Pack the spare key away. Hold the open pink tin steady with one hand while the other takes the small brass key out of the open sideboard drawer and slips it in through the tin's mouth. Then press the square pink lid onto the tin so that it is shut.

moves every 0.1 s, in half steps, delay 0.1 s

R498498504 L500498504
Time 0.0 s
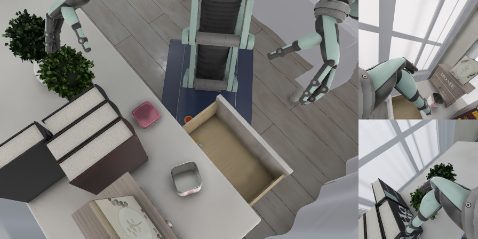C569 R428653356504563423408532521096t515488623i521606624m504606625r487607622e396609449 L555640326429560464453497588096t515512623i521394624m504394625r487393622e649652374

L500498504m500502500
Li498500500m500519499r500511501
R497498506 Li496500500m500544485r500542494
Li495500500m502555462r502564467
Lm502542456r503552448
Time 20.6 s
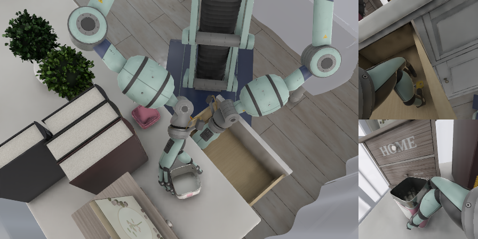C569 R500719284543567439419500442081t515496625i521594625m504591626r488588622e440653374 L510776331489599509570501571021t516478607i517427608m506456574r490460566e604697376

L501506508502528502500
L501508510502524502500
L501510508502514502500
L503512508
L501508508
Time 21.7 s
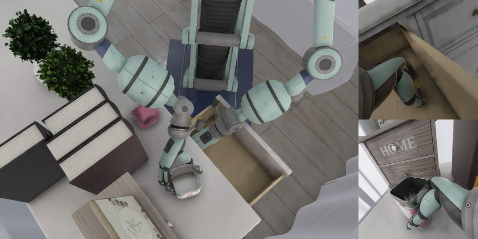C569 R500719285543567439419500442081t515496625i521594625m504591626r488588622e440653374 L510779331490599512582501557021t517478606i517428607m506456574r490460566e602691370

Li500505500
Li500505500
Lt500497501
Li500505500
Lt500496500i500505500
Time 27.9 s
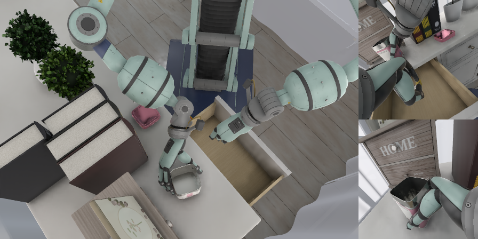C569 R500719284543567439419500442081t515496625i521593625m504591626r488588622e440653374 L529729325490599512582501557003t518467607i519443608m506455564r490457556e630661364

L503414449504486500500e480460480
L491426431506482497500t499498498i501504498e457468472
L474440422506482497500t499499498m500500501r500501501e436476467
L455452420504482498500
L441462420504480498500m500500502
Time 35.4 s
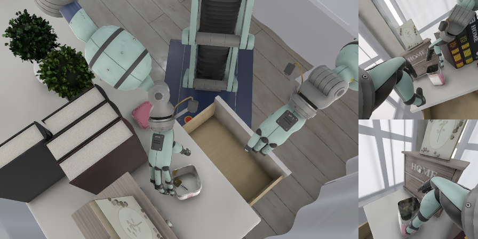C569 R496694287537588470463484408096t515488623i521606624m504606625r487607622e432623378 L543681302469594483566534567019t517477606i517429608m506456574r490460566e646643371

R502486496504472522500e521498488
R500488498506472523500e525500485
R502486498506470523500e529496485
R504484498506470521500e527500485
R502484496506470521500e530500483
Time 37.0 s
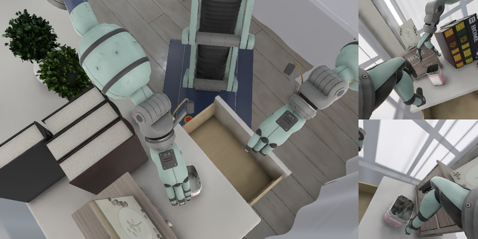C569 R496686282503600494530494405096t515488623i521606624m504606625r487607622e441614375 L543681301469594483566534567019t517477606i517429608m506456574r490460566e646642371

L499500506
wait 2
R501500508t500502500i500498500m500498500r500497500
R498504522498508500500
R498508540498516502500i500499500r500498500e500502500
R501512562498526502500e492504503
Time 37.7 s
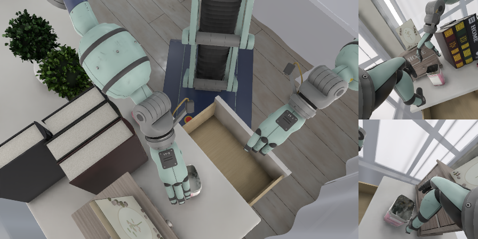C569 R495687285503600494526493404096t515490623i521603624m504605625r487605622e439612376 L542681302469594483566534567019t517477606i517429608m506456574r490460566e646643371

R502516576498534500500
R501518582498536500500
R499522587500538502500
R497520585500538502500
R497520585498538500500
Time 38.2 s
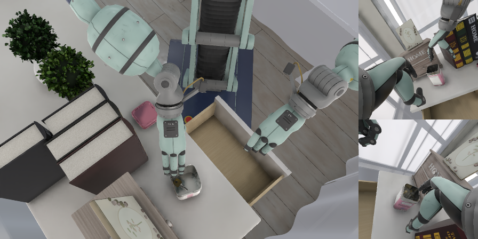C569 R495692304499600492496492400096t515490623i521604624m504604625r487605622e435610380 L542681302469594483566534567019t517477606i517429608m506456574r490460566e646643371

R490522579498538500500
R484524578500538502500
R474524573500538502500
R467524568500538502500e507512491
R458524563500538502500
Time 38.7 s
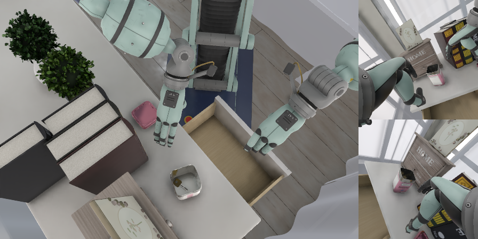C569 R492697322497599490466490406096t515490623i521604624m504604625r487605622e434611379 L542681302469594483566534567019t517477606i517429608m506456574r490460566e646643371

R452524557500536502500
R443526554500536500500e480536502
R439526551500536502500e465550508
R439524549500536502500e465550510
R442524544500534502500e473536509
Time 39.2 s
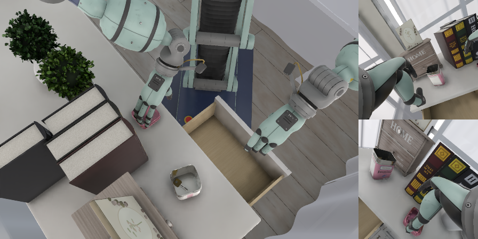C569 R478704336493599491437489423096t515490623i521604624m504604625r487605622e429617381 L542681302469594483566534567019t517477606i517429608m506456574r490460566e646643371

R453516535498528500500
R469512527500518500500
R484506516500510502500
R495502507
hold
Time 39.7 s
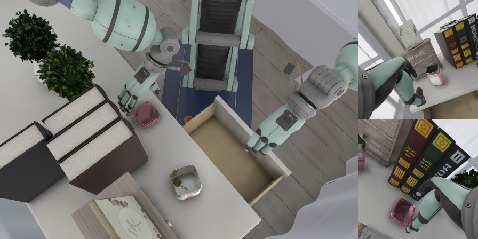C569 R468708344491599492422488438096t515490623i521604624m504604625r487605622e423622384 L542681302469594483566534567019t517477606i517429608m506456574r490460566e646643371

hold
hold
hold
hold
hold
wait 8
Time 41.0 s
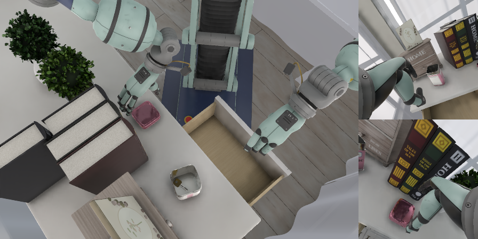C569 R468708344491599492422488438096t515490623i521604624m504604625r487605622e424622384 L542681302469594483566534567019t517477606i517429608m506456574r490460566e646643371

hold
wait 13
R502516496503500494500
R503534490507500489500
R503548486511500487500
R503552488511500487500
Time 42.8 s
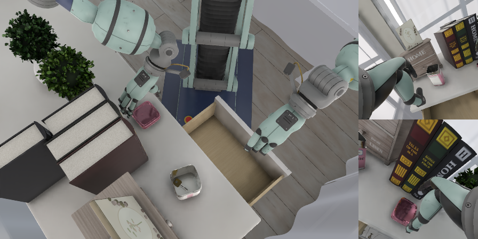C569 R468712342494600495422492438096t515490623i521604624m504604625r487605622e423624384 L543681302469594483566534567019t517477606i517429608m506456574r490460566e646643371

R503552492
R502546498e507542489
R502540502500498500500e503554494
R500534502
R500520504
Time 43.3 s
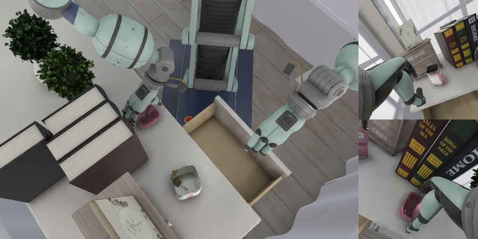C569 R469725340500600500422500438096t515490623i521604624m504604625r487605622e423634383 L543681302469594483566534567019t517477606i517429608m506456574r490460566e646643371

R500508504
hold
Rt500507501i500495501m500498500r500499500
Rt500510501i500492501m500494500r500496500
Rt500509501i500489501m500491500r500492500
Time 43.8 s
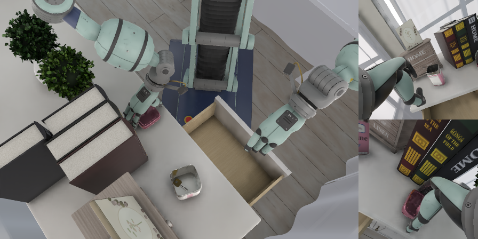C569 R469728340500600500422500437094t515493624i521601625m504603625r487604622e423636383 L542681302469594483566534567019t517477606i517429608m506456574r490460566e646643371

Rt500507500i500489500m500490500r500490500
Rt500506500i500496500m500495500r500489500
Rt500502500i500502500m500495500r500496500
Rt500508501i500496501m500498501r500496500
Rt500521500i499487500m500494500r500499500
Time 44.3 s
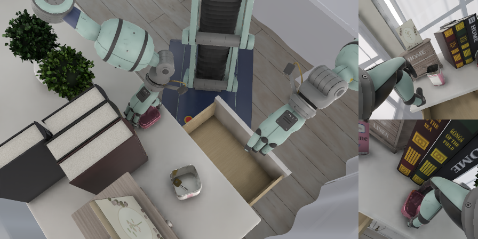C569 R469728340500600500422500437079t516500624i521594625m504594625r487592622e423636383 L542681302469594483566534567019t517477606i517429608m506456574r490460566e646643371

Rt501534498i499481500m500491500r500497500
Rt501537496i499480499m500489499r500496500
Rt501535497i500481500m501490499
Rt501532497i500482500
Rt500530497i500483500m501491499
Rt500529498m500492500
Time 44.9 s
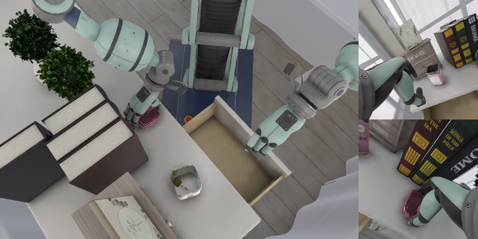C569 R469728340500600500422500437076t515502624i521592625m504593625r487592622e423636383 L542681302469594483566534567019t517477606i517429608m506456574r490460566e646643371

Rt500528498i499485500
Rt500526499i499486501m500493500
Rt500524499r501497500
R500494502t500523500i500487501
R502476502t500523499
R506454499500498500500t500525499i500486500
R517444490500488500500t500530498i500484500m500491499r500496500
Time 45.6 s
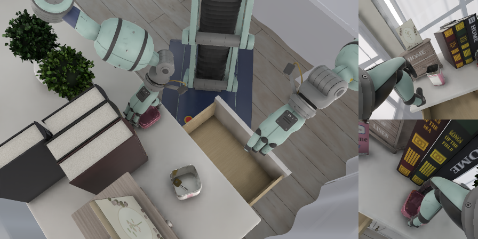C569 R469726340500600500422500437077t515502624i521593626m504593625r488592622e422635383 L542681302469594483566534567019t517477606i517429608m506456574r490460566e646643371

R532446481500474500500i500483500
R541448474500466500500
R543448471500464500500t500529498i499484500m500492500
R545448471500464498500
R545448473500464498500
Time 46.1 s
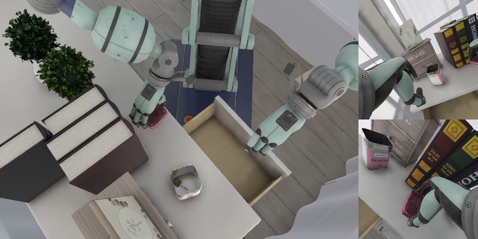C569 R477712334500600500438500422076t515502624i521592625m504593625r487592622e423627383 L542681302469594483566534567019t517477606i517429608m506456574r490460566e646643371

R543448473500464500500t500528498i500485500
R545448469500464500500
R543456465500464500500
R538460460500464498500
R535468450500464498500t500526499e521490488
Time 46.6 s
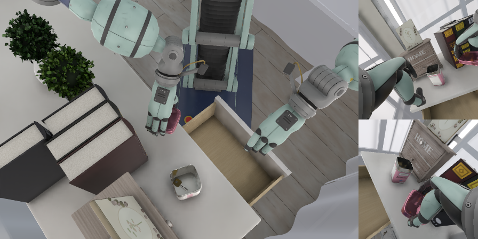C569 R488699326500600500467500406076t515502624i521593625m504593625r487592622e426619383 L542681302469594483566534567019t517477606i517429608m506456574r490460566e646643371

R531474436500464498500
R528484423500464500500i500486501
R525492415500464500500
R523496411500464498500
R521498411498464498500t500527498i499485500
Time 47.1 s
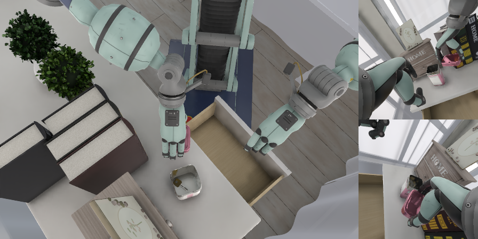C569 R497694305500600501503501400076t515502624i521593626m504593625r487592622e434618378 L542681302469594483566534567019t517477606i517429608m506456574r490460566e646643371

R519498416498466498500t500529498i499484500
R520498421498468498500
R516500440500476498500
R510500459500482500500t500528498
R504500481498490500500
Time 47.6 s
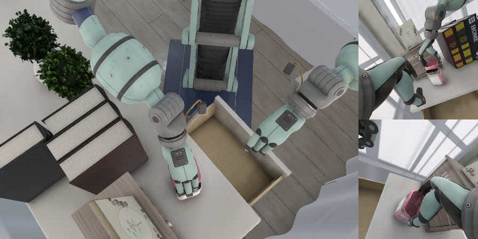C569 R501693285501600501528501404076t515502624i521592625m504593625r487592622e442624372 L542681302469594483566534567019t517477606i517429608m506456574r490460566e646643371

hold
R501498506
Rt500527498i500485500
R501500506
R497506508497500492500
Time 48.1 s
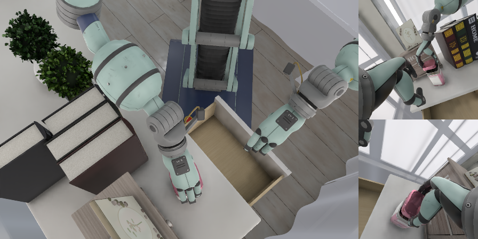C569 R502693282501600501533500405076t515502624i521592625m504593625r487592622e444626371 L542681302469594483566534567019t517477606i517429608m506456574r490460566e646643371

R491512511493500487500t499525499i500486501m501493500
R489516511492500485500t499524499
R491516511493500487500t499523499i500487500
R495516509495502490500t500523499
R501512506497500494500t500524499
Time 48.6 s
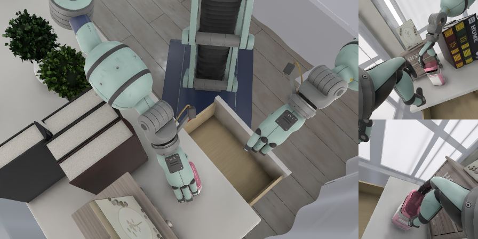C569 R500696283511599496532492406076t514502624i521592626m504593625r487592622e438629374 L542681302469594483566534567019t517477606i517429608m506456574r490460566e646643371

R501508506
R501502506t500523500
R506500503t500522500i499488501m500494500
R512498501
R512498501t501523500
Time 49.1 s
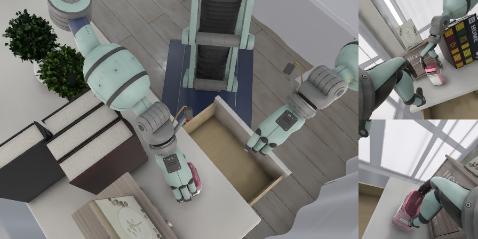C569 R501699283513599495532491406077t514501624i521592625m504593625r487592622e437631374 L542681302469594483566534567019t517477606i517429608m506456574r490460566e646643371

R508498503500500502500t501528498i500485500m500492499
R506500503503500508500t502531498i500483500r500495500
R506500503505500514500t502532497m500491499
R506504503508500517500t502531497
R504506504508500517500t501530498
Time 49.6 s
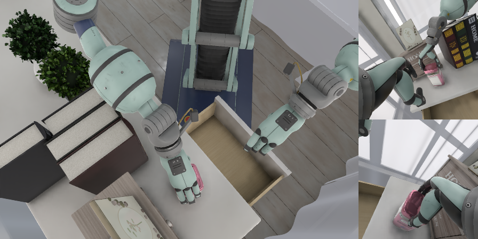C569 R502699282508600497533494406076t515502624i521592625m504593625r487592621e441630372 L542681302469594483566534567019t517477606i517429608m506456574r490460566e646643371

R500508504t501529498i499484500m500492499
R499506506t500527499i499485501m500493500
R499504506t500526499i500486501
Rt500525499
Rt500526499i500486500
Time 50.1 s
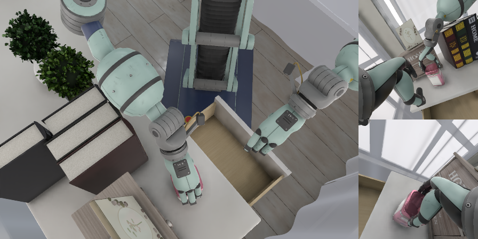C569 R502701282501600501533500406076t515501624i521592626m504593625r487592621e445630370 L542681302469594483566534567019t517477606i517429608m506456574r490460566e646643371

R501498506t500528498i500485500
hold
R499502506
R501508506t500527498
R501512506t500526499r501496501
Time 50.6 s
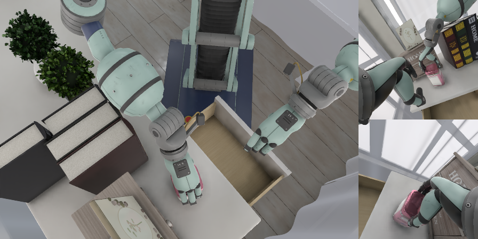C569 R503701282501600501533500406076t515501624i521592625m504593625r487592621e444630370 L542681302469594483566534567019t517477606i517429608m506456574r490460566e646643371

R501514506
R501518506t500525499i500487500
R499522506502500502500t500524499m500494499r501497500
Ri499488501m500494500
Rt500523500i499489501m500495500r500498500
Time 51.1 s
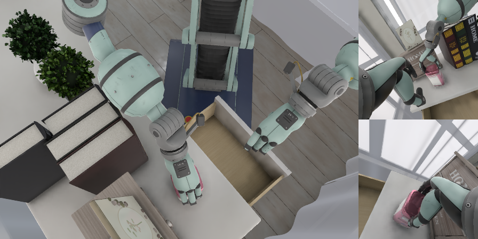C569 R503703282501600500533499405076t515501624i521592625m504593625r488592622e445631370 L542681302469594483566534567019t517477606i517429608m506456574r490460566e646643371

Rt500521500
Ri500490500
Rt500522500i500489501r500497500
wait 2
R499508506
R499498506t501524499i500488500m500494500e517508494
R499492506t501525499i500487500
R501486506t501525499i500486500m500493500r500496500
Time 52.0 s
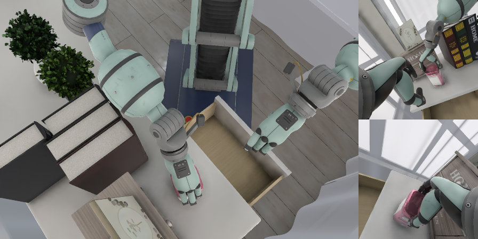C569 R502703282501600501533501406077t515501624i521592625m504593625r487592622e445630370 L542681302469594483566534567019t517477606i517429608m506456574r490460566e646643371

R501486506
Rt500524500i500487501
hold
Rt500523500i500488501m500494500
Rt500526499i499486500m500493500
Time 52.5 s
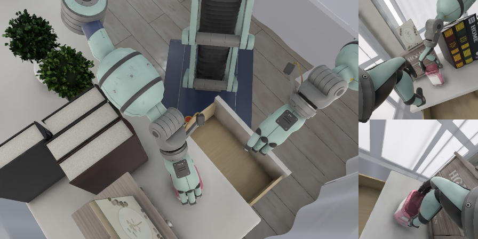C569 R502702282501600501533501406077t515501624i521592626m504593625r487592622e445629370 L542681302469594483566534567019t517477606i517429608m506456574r490460566e646643371

R501500506t501530498i499483500m500492500
R501502506t501532497i499482500m500491500r501495500
R501504506
R503502506t500524499i500487500m500493500r501496500
Rt500508501i500495501m500498500r500499500
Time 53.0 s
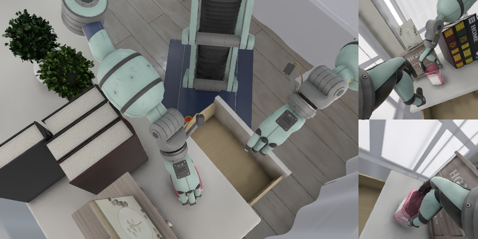C569 R502703282501600501533501406076t515502624i521592626m503593625r487592622e445630370 L542681302469594483566534567019t517477606i517429608m506456574r490460566e646643371

Rt500499500i500501500m500501500r500501500
hold
Rt500499500i500501500m500501500r500501500
Ri500501500m500501500r500501500
Rt500498500i500503500m500503500r500503500
Rt501494500i500506500m500506500r500508500
Rt500491499i500509499m500509500r500510500
Rm501507500
